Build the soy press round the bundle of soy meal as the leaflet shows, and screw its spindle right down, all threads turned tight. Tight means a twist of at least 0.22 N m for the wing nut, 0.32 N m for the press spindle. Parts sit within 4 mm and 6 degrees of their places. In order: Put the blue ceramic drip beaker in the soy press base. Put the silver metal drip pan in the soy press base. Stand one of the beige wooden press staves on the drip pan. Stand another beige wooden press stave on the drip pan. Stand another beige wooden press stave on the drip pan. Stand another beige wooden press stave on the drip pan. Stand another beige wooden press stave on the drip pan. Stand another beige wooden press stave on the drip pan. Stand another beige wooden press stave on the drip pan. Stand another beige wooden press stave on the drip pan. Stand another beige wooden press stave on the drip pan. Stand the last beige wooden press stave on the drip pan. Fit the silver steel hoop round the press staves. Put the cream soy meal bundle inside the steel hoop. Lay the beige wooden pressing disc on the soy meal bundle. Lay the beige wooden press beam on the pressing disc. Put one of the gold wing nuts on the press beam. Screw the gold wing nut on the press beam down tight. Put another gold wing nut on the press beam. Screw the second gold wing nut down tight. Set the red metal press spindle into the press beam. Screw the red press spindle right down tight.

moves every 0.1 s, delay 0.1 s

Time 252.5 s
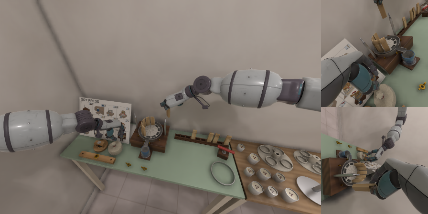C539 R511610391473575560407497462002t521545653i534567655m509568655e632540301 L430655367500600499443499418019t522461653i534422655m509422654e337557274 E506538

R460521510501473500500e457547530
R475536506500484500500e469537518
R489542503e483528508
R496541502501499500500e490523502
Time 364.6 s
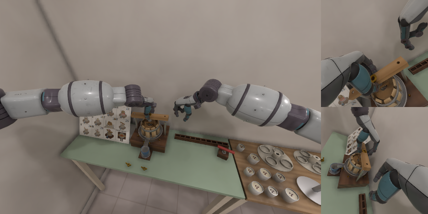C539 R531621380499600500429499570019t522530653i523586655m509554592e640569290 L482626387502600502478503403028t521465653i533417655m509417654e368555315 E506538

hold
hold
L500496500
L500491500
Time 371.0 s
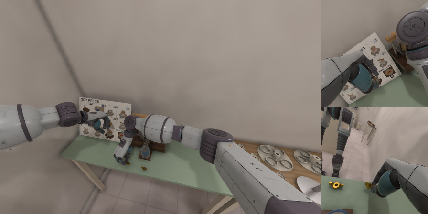C539 R445675338496600492443491419000t521549653i525568655m509554584e556604317 L412639368500600500479500402014t522459653i534425655m509424655e332551261 E506538

Rm500501497
hold
hold
R501490502500501500500
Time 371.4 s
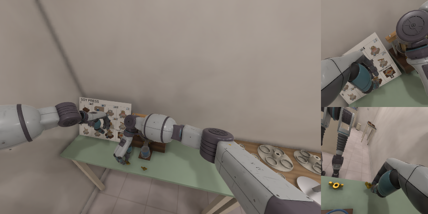C539 R445675338496600491443491419000t521549653i525568655m509555580e556603318 L412639368500600500479500402014t522459653i534425655m509424655e332551261 E506538

R501478507500504500500
R503462519500510500500
R505453528500515499500e518477510
R508448537500520499500i501493498m500501499e521472511
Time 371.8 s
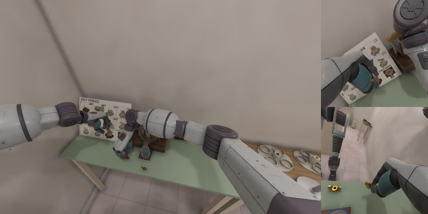C539 R446663344496600492435491425000t521549653i525569655m509555580e559600319 L412639368500600500479500402014t522459653i534425655m509424654e332551261 E506538

R509448542500522500500e522473509
R509450544499524500500e520475508
R509451545499525500500e518474508
R509451546500525500500t502508498i501492497e517473507
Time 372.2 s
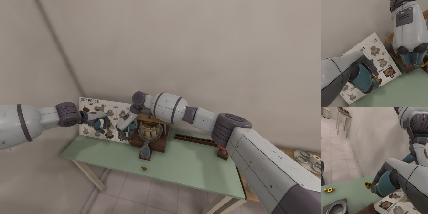C539 R449641361494600493414492450000t521549653i525568655m509556579e567588324 L412639368500600500479500402014t522459653i534425655m509424654e332551261 E506538

R509451546501525500500t502509498i502490497e515471507
R509453547500525500500t502511497i502489497e512471506
R510457549500526500500t502512496i502488496e509471506
R509471550500527500500t502513495i502486495m500500499e507477504
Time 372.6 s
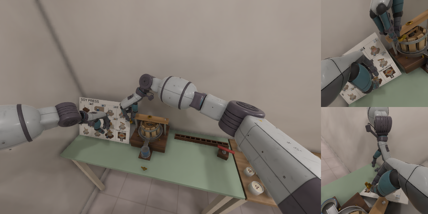C539 R454621381493600495401492485000t521549653i525568655m509556579e573576327 L412639368500600500479500402014t522459653i534425655m509424655e332551261 E506538

R508489547500526500500t502514495e504486503
R506509531501517500500e502499500
R503518513501507500500e501507498
R501516502
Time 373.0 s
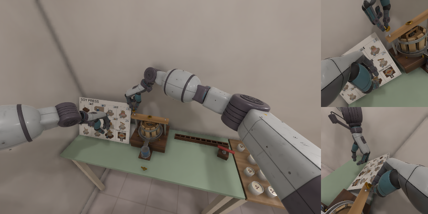C539 R456618397491600496401492515000t521549653i525568655m509556578e574570328 L412639368500600500479500402014t522459653i534425655m509424654e332551261 E506538

R500507499t502512496i501489496
Rt502507498i501493498
R499500499501500500500t502506498i501494498
R500501500i501494498m500500501
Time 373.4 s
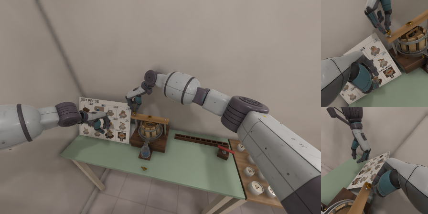C539 R457620398491600496402492516000t521549653i525568655m509556578e574571328 L412639368500600500479500402014t522459653i534425655m509424654e332551261 E506538

hold
Rt501507498
hold
hold
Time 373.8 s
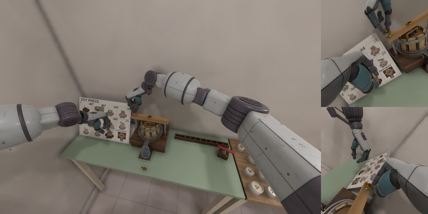C539 R457621398491600497402492516000t522548653i525568655m509556579e575572327 L412639368500600500479500402014t522459653i534425655m509424655e332551261 E506538

R500501500500500501500
R501503501499500503500
R502505501499500504500
R502505500
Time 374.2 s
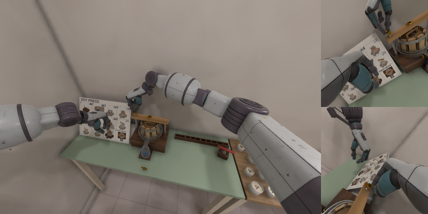C539 R457621398490599497402490516000t521548653i525568655m509556579e575573327 L412639368500600500479500402014t522459653i534425655m509424654e332551261 E506538

R501505500
R500504500
R500504500i501493497
Rt502509497i501492497
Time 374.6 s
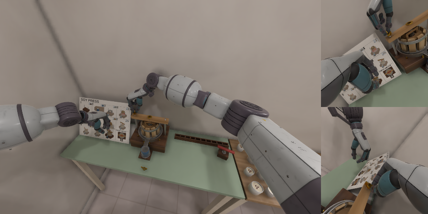C539 R457623398487599496402488516000t521549653i525568655m509556579e576575327 L412639369500600500479500402014t522459653i534425655m509424654e332551261 E506538

R500500501t502511497i501489497
Ri502489496
Rm500500499
R500501500t502511496
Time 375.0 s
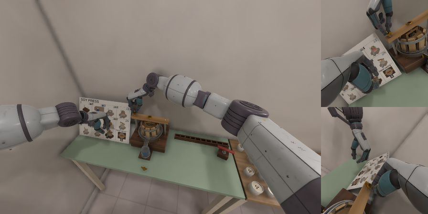C539 R457623398487599496402488516000t521549653i525568655m509556579e575575326 L412639368500600500479500402014t522459653i534425655m509424655e332551261 E506538

hold
hold
R502501500500512500500t502509497i501491497
R504501499500523500500t501506498i500494498
R505500498500529500500i501493498e526494494
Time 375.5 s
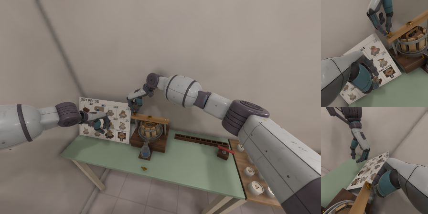C539 R457623398487599496402488518000t522549653i525568655m509556578e577575326 L412639368500600500479500402014t522459653i534425655m509424654e332551261 E506538

R505501497500531500500t502508498i502491497e520509492
R504501497500532500500t502510497i502489496e511528489
R504502496500534500500t503511497i502487496e501543486
R504501496501535500500t503512496i502486495e495538488
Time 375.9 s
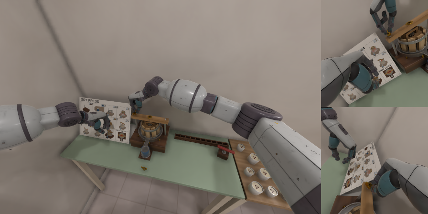C539 R459623397487599502422489561000t521550653i525569655m509556578e585578323 L412640368500600500479500402014t522459653i534425655m509424654e332551261 E506538

R504501495501533500500i502485495
R503501496501530499500
R501501497501519499500
hold
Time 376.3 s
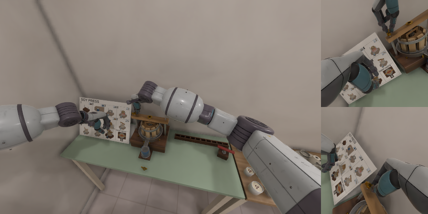C539 R461623396488599507454488588000t522550653i525568655m509556578e582590320 L412639369500600500479500402014t522459653i534425655m509424654e332551261 E506538

R501499500
R501498500500500499500
hold
hold
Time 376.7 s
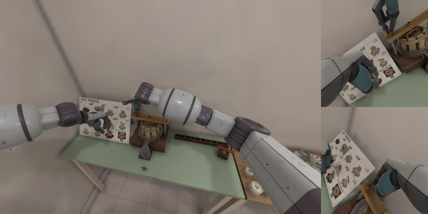C539 R461623395489599509464488593000t522550653i525568655m509556578e581590320 L412639369500600500479500402014t522459653i534425655m509424654e332551261 E506538

R501498500
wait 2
R501498499t501507498i501492497
R501499497t500501500i500499500
R501499496t500499500i500501500
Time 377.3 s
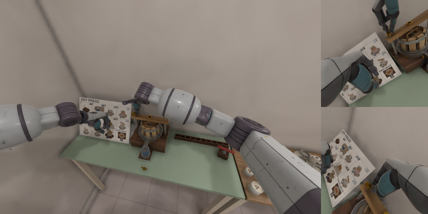C539 R461623395490599509464488593000t522549653i525568655m509556578e581590320 L412639368500600500479500402014t522459653i534425655m509424654e332551261 E506538

R501499496
R501500496t500499500i500499499
R501500496t500498500i500499499
R501500496t500495500i500501499
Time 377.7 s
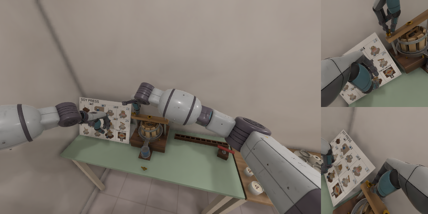C539 R461623394490599509464488593000t521548653i524572656m509556578e582591320 L412639369500600500479500402014t522459653i534425655m509424654e332551261 E506538

R501500496t500492500i500505498m500499506
R501500496t500489500i499508498m500499505
R501500496t500488500i499511498m500499509
R501500496t500488500i498514498m500500506
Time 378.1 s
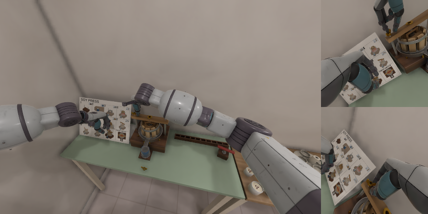C539 R461623393490599509464488593005t521541653i524579654m509555583e582591319 L412640369500600500479500402014t522459653i534425655m509424655e332551261 E506538

R501501497t500490500i499509500m500501505
R500501498i499503501m500500505
hold
Ri500498501
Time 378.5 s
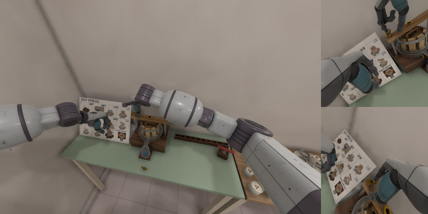C539 R462623391490599509464488593024t521529653i522591653m509555589e583592319 L412639369500600500479500402014t522459653i534425655m509424655e332551261 E506538

hold
R501500499
R508500494
R513501487e516499496
R509501480499500499500
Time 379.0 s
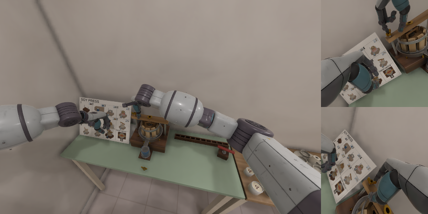C539 R463623390490599509464488593024t521527653i522589655m509554592e585592318 L412640369500600500479500402014t522459653i534425655m509424654e332551261 E506538

R499501477
R486499481499499500500
R478500489i500496499
R475500501499499499500
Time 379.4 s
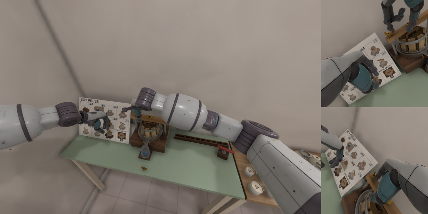C539 R463623382490599508464489593026t521527653i522592655m509554592e586592317 L412639368500600500479500402014t522459653i534425655m509424654e331551261 E506538

R478500513i500497500
R489500522500499499500i500501500
R501501525e495492504
R514501521500499500500i499504501
